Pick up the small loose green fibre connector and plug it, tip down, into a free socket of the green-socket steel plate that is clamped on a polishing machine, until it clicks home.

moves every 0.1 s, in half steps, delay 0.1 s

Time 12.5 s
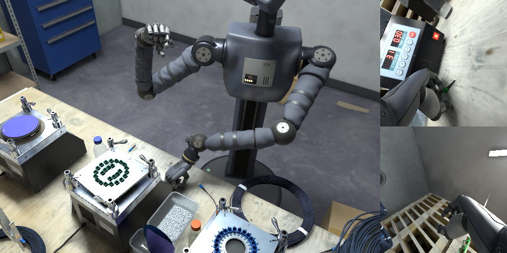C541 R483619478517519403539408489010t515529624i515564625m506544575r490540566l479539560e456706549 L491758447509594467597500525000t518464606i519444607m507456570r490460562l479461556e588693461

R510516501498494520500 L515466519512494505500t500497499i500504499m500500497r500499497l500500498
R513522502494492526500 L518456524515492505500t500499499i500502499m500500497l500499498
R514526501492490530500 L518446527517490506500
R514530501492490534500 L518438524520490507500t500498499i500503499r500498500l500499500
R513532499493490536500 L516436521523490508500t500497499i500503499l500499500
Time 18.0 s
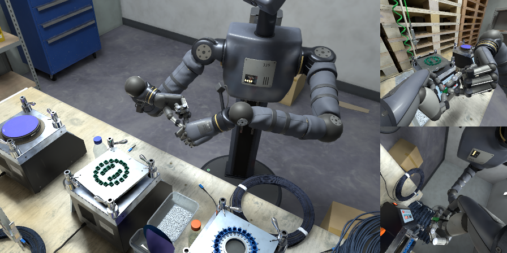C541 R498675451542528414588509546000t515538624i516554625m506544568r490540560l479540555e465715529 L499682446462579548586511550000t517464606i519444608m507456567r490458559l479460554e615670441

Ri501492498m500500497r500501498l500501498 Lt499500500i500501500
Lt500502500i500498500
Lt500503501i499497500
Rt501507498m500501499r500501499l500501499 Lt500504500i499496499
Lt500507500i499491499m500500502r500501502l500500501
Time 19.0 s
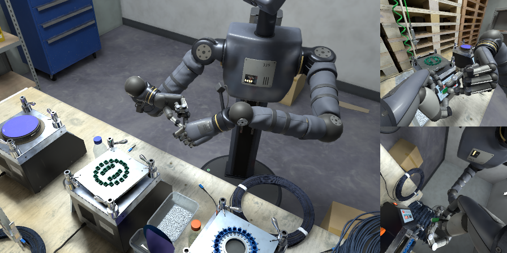C541 R498675451542528414588509546000t515538624i516554626m506545564r490542557l478542552e465715529 L499682446462579548586511550018t517476607i517430608m507456573r490458562l478460556e615670441

Lr500500502
R496498500502502499500 L503494498
R485496502503508498500 L506486494m500500501r500501501l500500501
R469492502508514498500 L511476487r500501501
R454488501512520498500 L516466479
R445484497514524497500 L520458475500498500500r500501501l501501501
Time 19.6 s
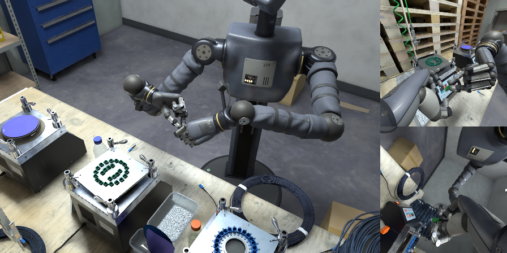C541 R495674451538530413591507542000t515538624i516554626m506545564r490542557l478542552e464714530 L500679445462579548586511550018t517476607i517430608m507456574r490459565l478460559e616669441

R439484491516528496500 L524452470
R439482486518530495500 L526448469498498501500
R441484481518530495500 L526448469
R441484478518530495500 L524452473
R442486476518530495500 L520458475
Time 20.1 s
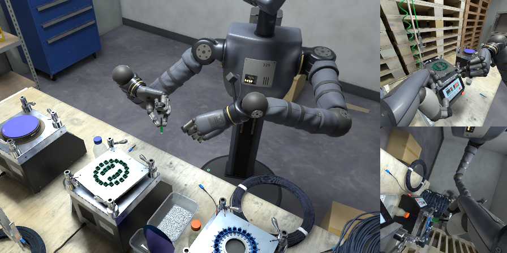C541 R478670448517543411598498518000t515538624i516554626m506545564r490542557l478542552e457707532 L506666437461579547585512551018t517476607i517430608m507456574r490460566l479461560e619662440

R444488470517530497500 L516468479498498501500
R446490466517530497500 L511476487
R448494465518530495500t501508498i501492497r500501500 L507484492
R448498465518530495500t501510497i502490496m500500499
R447502464516530496500t501512496i502488495r500501499l500500499
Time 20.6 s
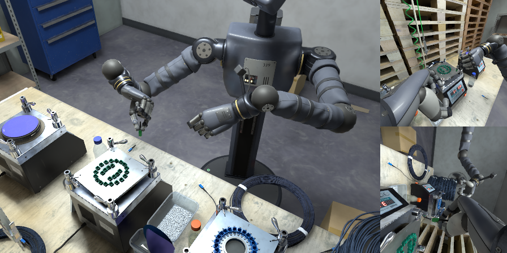C541 R462668440495557418599493489000t515538624i516553626m506545564r490542557l478542552e451697531 L510658432460580546585513552018t517476607i517430608m507456574r490460566l479461560e621658439

R446504462516530496500t502514495i503487494
R448508461518530495500t502515494i503486494
R448514461519530496500t502517494i502484493 L502500499
R449520463517530497500t502516494
R447524464516530496500
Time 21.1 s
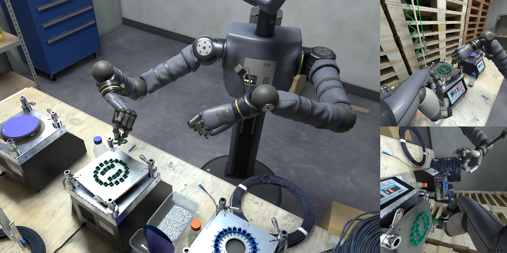C541 R446671430477571433592492461000t514539624i516553625m506545563r490543556l478542551e448689525 L510658432460580546585513551018t517476607i517430608m507456574r490460566l479461560e621658439

R451528466516528496500
R456528472512524498500
R468524481508518498500
R480516489506512499500
R487510494504506500500t503513496i502487495
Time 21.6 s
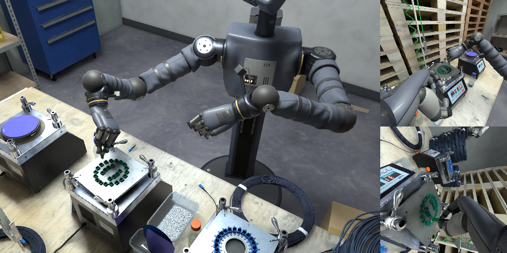C541 R433678422466580450579496439000t514539624i516553625m506545563r490543556l478542551e448685519 L510658432460580546585513551018t517476607i517430608m507456574r490460566l479461560e621658439

R494504497502504499500t502508498i501492497m500500499
Rt502506499i501493498
R500500500t502506498m500500501
Rm500500501
Rr500500501l501500501
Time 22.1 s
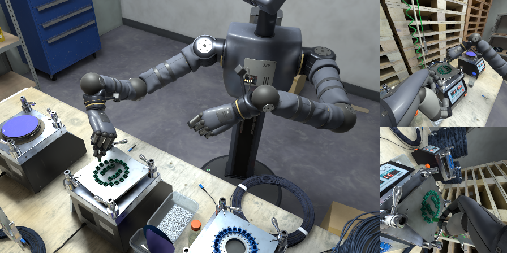C541 R431680422465581453577496436000t515538624i516554626m506545563r490543556l478542551e448685518 L510658432460580546585513551018t517476607i517430608m507456574r490460566l479461560e621658439

hold
R501502502497502499500
R501506506493508495500
R500510507492510493500
R500510504
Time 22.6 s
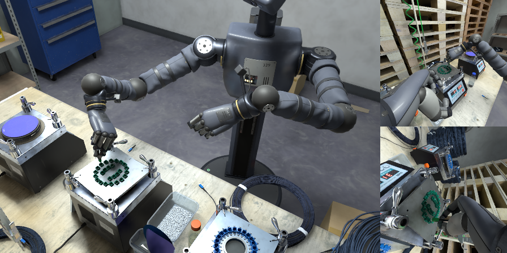C541 R431680422465580452575494435000t515538624i516553626m506545563r490543557l478542552e448686520 L510658432460580546585513551018t517476607i517430608m507456574r490460566l479461560e621658439

R500506500
R502504499
hold
hold
hold
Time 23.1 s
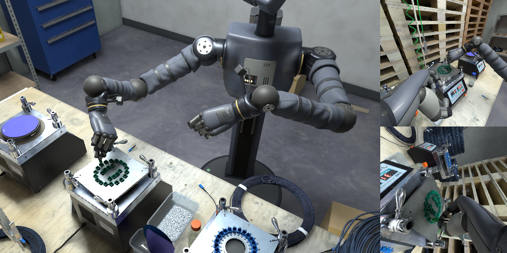C541 R431682423465580451574491433000t515538624i516553626m506545563r490543557l478542552e448688522 L510658432460580546585513551018t517476607i517430608m507456574r490460566l479461560e621658439

R500500500
hold
R502502499
R500504500
R500506500
R500506500
R502508499
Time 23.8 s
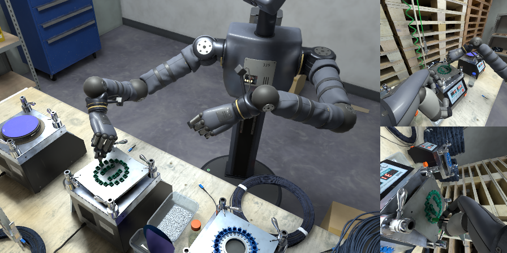C541 R431683422465580451574491433000t515538624i516553626m506545563r490543557l478542552e448688522 L510658432460580546585513551018t517476607i517430608m507456574r490460566l479461560e621658439

R500510500
hold
R500504500t501508498i501492497
Rt501507498i501493497
hold
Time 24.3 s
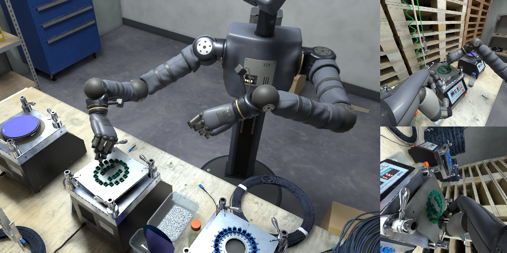C541 R431685422465580451574491433000t515538624i516553626m506545563r490543557l478542552e449689522 L510658432460580546585513551018t517476607i517430608m507456574r490460566l479461560e621658439

R500502500t502507498
hold
Rt502505498i501495498
Rt500502500i500498500
Rt500499500i500501500
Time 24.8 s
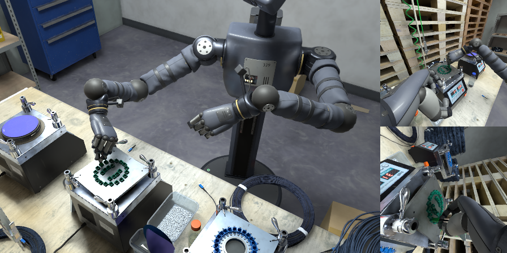C541 R431685422465580451574491433000t515538624i516554625m506545564r490543557l478542552e449689522 L510658432460580546585513551018t517476607i517430608m507456574r490460566l479461560e621658439

Rt500498500i500502500
Rt501496500i500503500
Rt500495500i499504500
Rt501493500i499508500m500499505r500500503l500500502
Rt500496500m500500504r500498506l501498505
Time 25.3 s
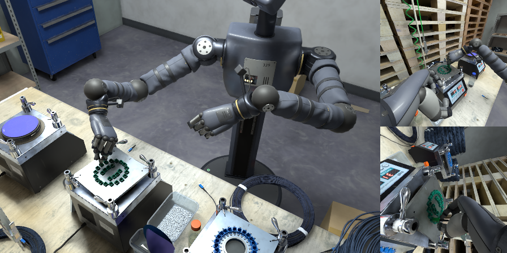C541 R431685422465580451574491433004t514533624i516558626m506545564r490543557l478542552e449689522 L510658432460580546585513551018t517476607i517430608m507456574r490460566l479461560e621658439

Rm500499506r500499504l500499503
Rm500501504l501497504
R501496502m500500502r500500502l500498503
R501488502m500500502
R502476499r500500502l500500502
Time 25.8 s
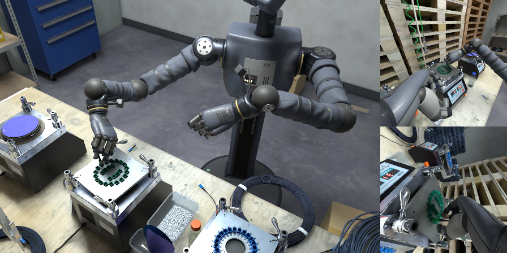C541 R431684422465580451574491433010t515530624i515564626m507545571r490542563l479538558e449689522 L510658432460580546585513551018t517476607i517430608m507456574r490460566l479461560e621658439

R505464497m500500502r500500502
R509458495m500500502
R513468490r500499501
R516480488r500499501
R513492490m500499501
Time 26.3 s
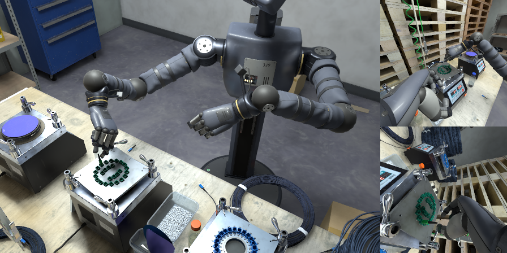C541 R433676421465580451574491433010t515530624i515564626m507544573r490541565l478539559e448685519 L510658432460580546585513551018t517476607i517430608m507456574r490460566l479461560e621658439

R507498496
hold
hold
hold
R499504498
R498506497
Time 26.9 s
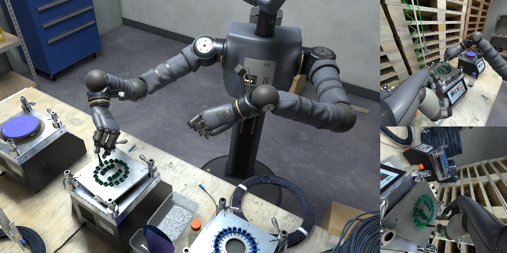C541 R435676420465580451574491433009t515530624i515564626m507543574r490540566l478539559e449685517 L510658432460580546585513551018t517476607i517430608m507456574r490460566l479461560e621658439

R499508498
R500510500
R501514502
R500518500t502499500
R499524498
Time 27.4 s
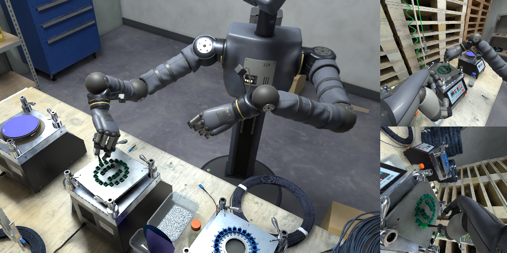C541 R434678420465580451574491433008t512531624i515564626m507543574r490540566l478539559e449686518 L510658432460580546585513551018t517476607i517430608m507456574r490460566l479461560e621658439

R498528497t505497501
R498528497t508496502
R495528496
R494528494t512494503
R494524494t514493503
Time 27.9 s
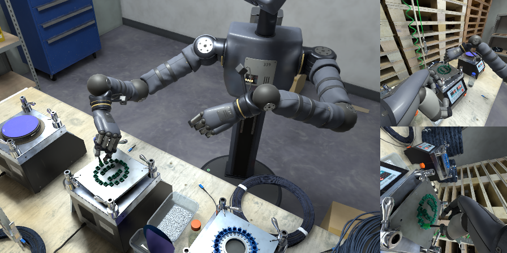C541 R435679420464579450574491433005t508534623i515564626m507543574r490540566l478539559e449687519 L511658433460580546585513551018t517476607i517430608m507456574r490460566l479461560e621658439

R498504497t515492503
R497484499t516491503
R498486501t515493502
hold
R501500502t505497500
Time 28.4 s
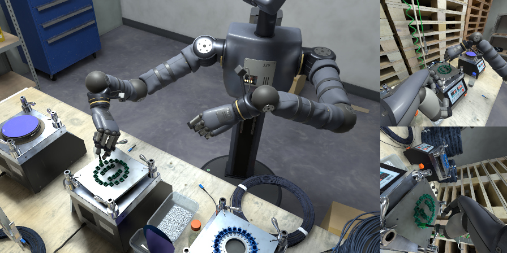C541 R435676420465580451574491433012t521527626i515564626m507543574r490540566l478539559e449685518 L510658432460580546585512551018t517476607i517430608m507456574r490460566l479461560e621658439

Rt503498500
Rt502499499
R500496500t501500499
R500490500503502498500t499501499
R501488497515506494500t497501500
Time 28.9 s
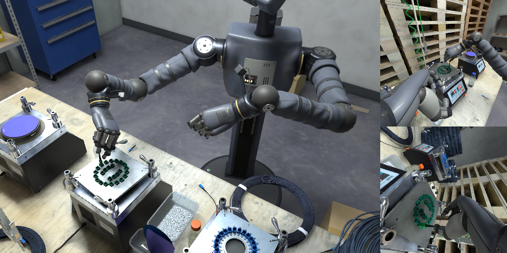C541 R435676420465580451574491433013t522526625i515564626m507543574r490540566l478539559e449685517 L510658432460580546585513551018t517476607i517430608m507456574r490460566l479461560e621658439

R500492496526508492500t494503500
R499496494529508490500
R499498494531508489500t497502500
R500502496532510491500t498501500
R500504496532510491500
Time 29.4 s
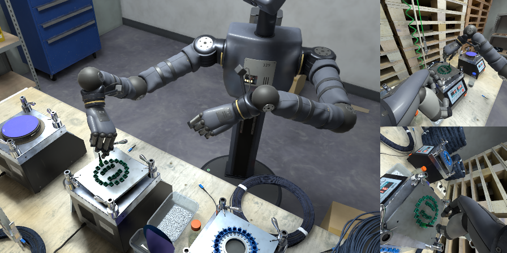C541 R434675419470592475568503427010t516529625i515564626m507543574r490540566l478539559e450676508 L510658432460580546585513551018t517476607i517430608m507456574r490460566l479461560e621658439

R497506495531510489500 L501500502
R497506495529508490500
R500506496526508492500
R501506497520506495500
R500504500512504498500
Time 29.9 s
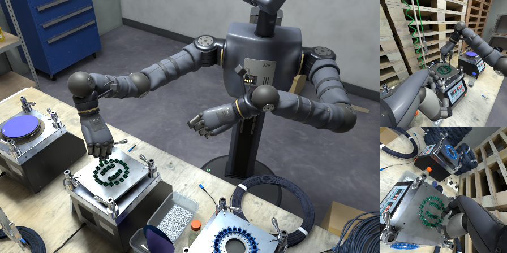C541 R434677419477597503563517424009t515529625i515564626m507543574r490540566l478539559e455665496 L510658432460580546585513551018t517476607i517430608m507456574r490460566l479461560e621658439

R500502500506502499500
hold
hold
R500502500
R499504503
R498504501
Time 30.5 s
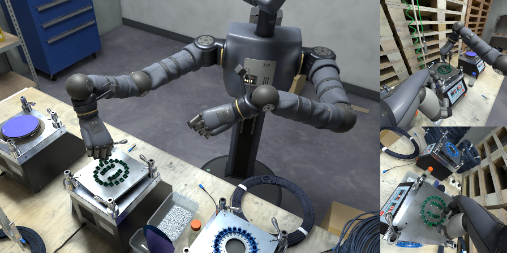C541 R434678419478597507562520424009t515529625i515564626m507543574r490540566l478539559e456662494 L510658432460580546585513551018t517476607i517430608m507456574r490460566l479461560e621658439

R499504498
R500504496
R500504496
R501506497
R499510498
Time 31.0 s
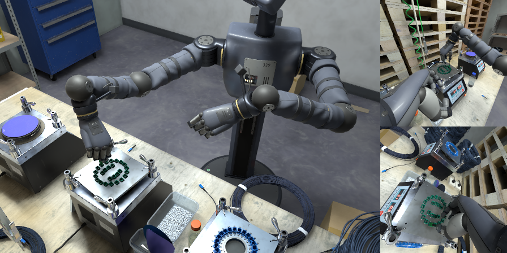C541 R434678419478597507562520424010t515529625i515564626m507543574r490540566l478539559e457662494 L510658432460580546585513551018t517476607i517430608m507456574r490460566l479461560e621658439

R497512499
R498514501t501501499
Rt502501499
R497514499
Rt503501500
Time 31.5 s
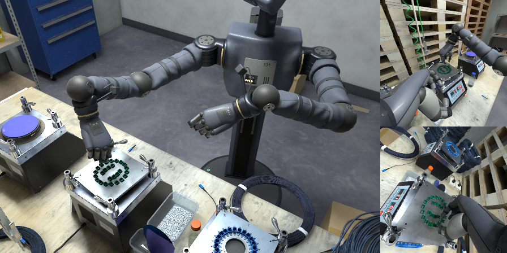C541 R434679419477597507562520424010t513529624i515564626m507543574r490540566l478539559e456663494 L511658432460580546585513551018t517476607i517430608m507456574r490460566l479461560e621658439

hold
Rt504501501
R499516498
R501520497t504502501
R498524497t504502501
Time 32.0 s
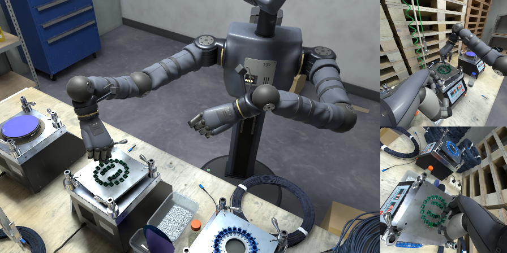C541 R434679419477597507562520424010t514528624i515564626m507543574r490540566l478539559e456663494 L511658432460580546585513551018t517476607i517430608m507456574r490460566l479461560e621658439

R496526498
R496524498
Rt505502500
hold
hold
